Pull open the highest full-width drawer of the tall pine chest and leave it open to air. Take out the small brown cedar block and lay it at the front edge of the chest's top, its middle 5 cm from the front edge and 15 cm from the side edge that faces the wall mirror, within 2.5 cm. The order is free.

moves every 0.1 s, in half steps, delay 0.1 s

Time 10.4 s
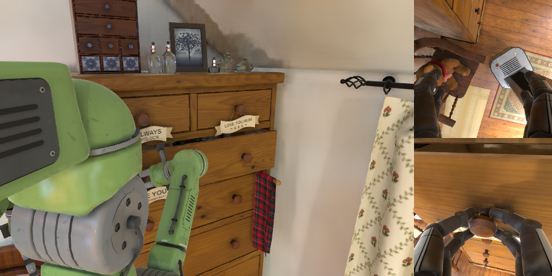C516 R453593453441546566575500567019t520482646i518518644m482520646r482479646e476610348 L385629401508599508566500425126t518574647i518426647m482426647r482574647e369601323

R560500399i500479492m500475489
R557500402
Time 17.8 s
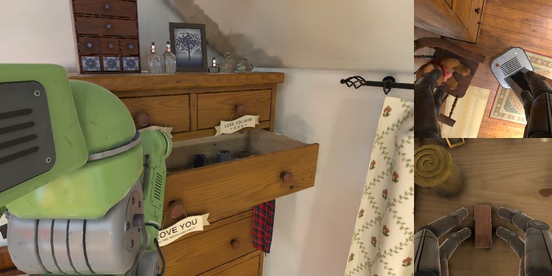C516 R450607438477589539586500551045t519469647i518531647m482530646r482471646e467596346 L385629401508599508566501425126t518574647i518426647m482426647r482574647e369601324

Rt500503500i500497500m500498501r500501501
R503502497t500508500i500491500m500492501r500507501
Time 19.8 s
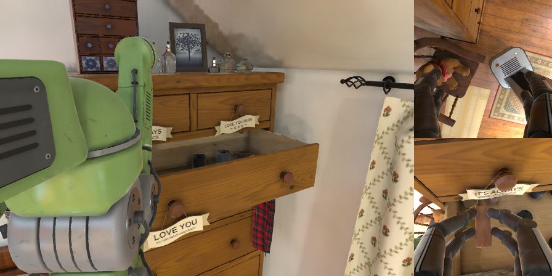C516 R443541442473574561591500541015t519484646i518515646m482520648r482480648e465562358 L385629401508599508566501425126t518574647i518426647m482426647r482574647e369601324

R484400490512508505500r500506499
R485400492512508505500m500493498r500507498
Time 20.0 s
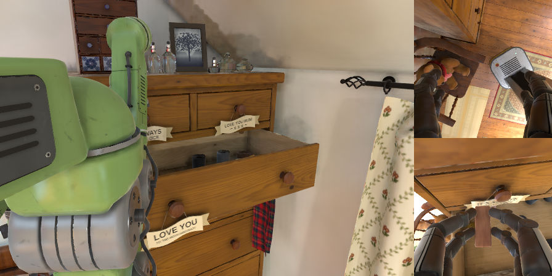C516 R441529442474570566593499538017t519483646i518517646m482520648r482479648e464556361 L385629401508599508566501425126t518574647i518426647m482426647r482574647e369601324

R485398492513508506500r500508498
R479400499513508506500m500492497
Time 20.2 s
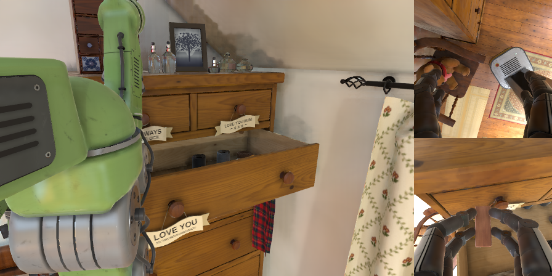C516 R438515442475567570594499534017t519483646i518517646m482520648r482480648e461544362 L385629401508599508566501425126t518574647i518426647m482426647r482574647e369601324

R474406510512508505500r500509497
R464420533509506503500m500491497
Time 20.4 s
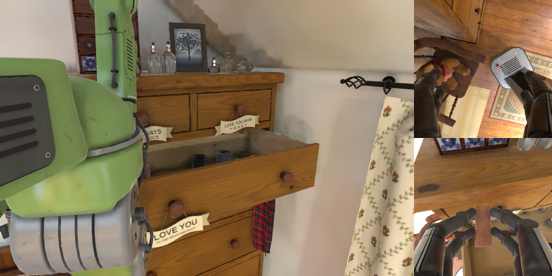C516 R436507443475564573595500532017t519483646i518517646m482520648r482480648e460540363 L385629401508599508566501425126t518574647i518426647m482426647r482574647e369601324

R456440552505506503500r500510497
R452468566500504500500m500490497r500510497
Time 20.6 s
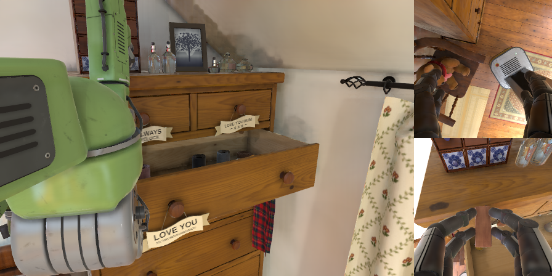C516 R432499448477563574595500530017t519483646i518517646m482520648r482480648e457533366 L385629401508599508566501425126t518574647i518426647m482426647r482574647e369601324

R455490569
R464506558500500500500m500489496r500511496
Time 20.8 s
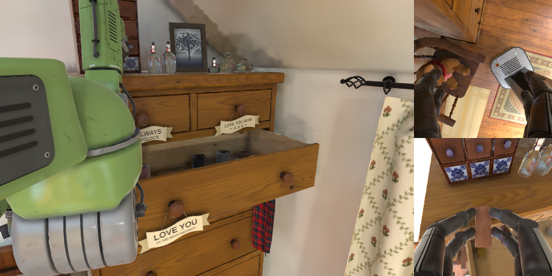C516 R426496456478564573596500529017t519483646i518517646m482520648r482480648e453526371 L385629401508599508566501425126t518574647i518426647m482426647r482574647e369601324

R476510541500500500500
R489510518m500488496r500512496e481480521
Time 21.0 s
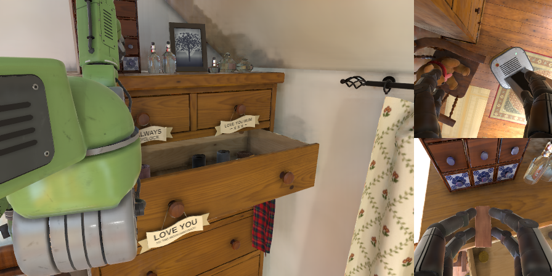C516 R422496462478565573596500529017t519483646i518517646m482520647r482480647e450523374 L385629401508599508566501425126t518574647i518426647m482426647r482574647e369601324

Re487488513
Rr500513495
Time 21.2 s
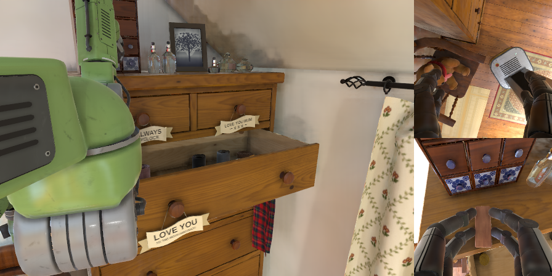C516 R421496464478565573596500529017t519483646i518517646m482520647r482480647e449522374 L385629401508599508566501424126t518574647i518426647m482426647r482574647e369601324

Rm500487495
Rr500514495
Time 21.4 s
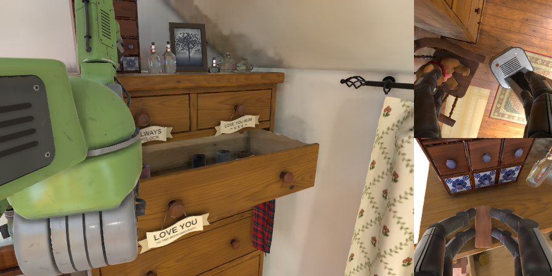C516 R421496464478564573596500529017t519483646i518517646m482520647r482481647e449522374 L385629400508599508566501424126t518574647i518426647m482426647r482574647e369601324

Rm500486495
R503504495
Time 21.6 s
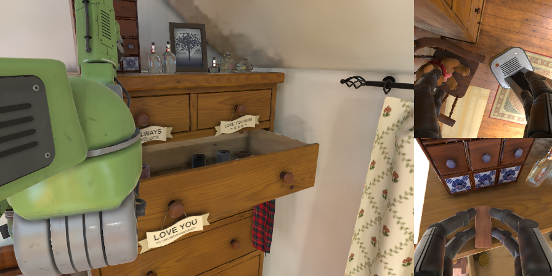C516 R421496464478564573596500529017t519483646i518517646m482520647r482481647e449522375 L385629401508599508566501425126t518574647i518426647m482426647r482574647e369601324

R501504496m500485495r500515495
hold
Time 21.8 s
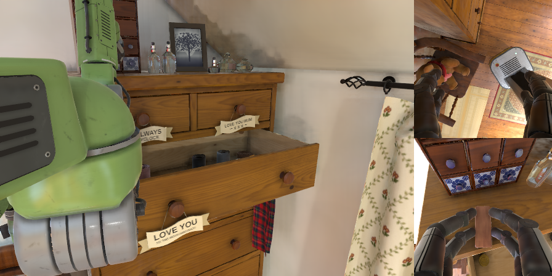C516 R421497465478564573596500529017t519483646i518517646m482520647r482481647e449522375 L385629401508599508566501425126t518574647i518426647m482426647r482574647e369601324

Rm500484494r500516494
hold
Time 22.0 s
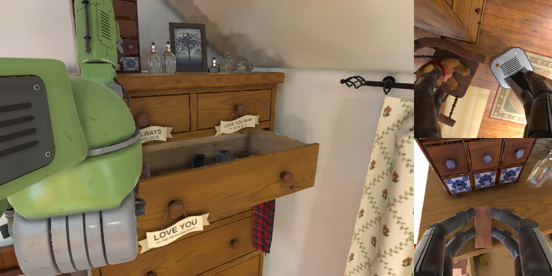C516 R420497465478564573596500529017t519483646i518517646m482520647r482481647e449522375 L385629401508599508566501425126t518574647i518426647m482426647r482574647e369601324

Rr500517494
Rm500483494
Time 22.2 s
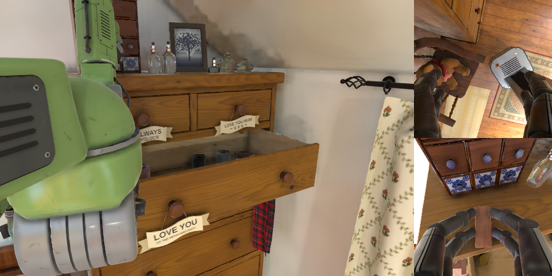C516 R421497465478564573596500529017t519483646i518517646m482519647r482481647e449522375 L385629401508599508566501425126t518574647i518426647m482426647r482574647e369601324

R504508492
R506518492m500482494r500518494
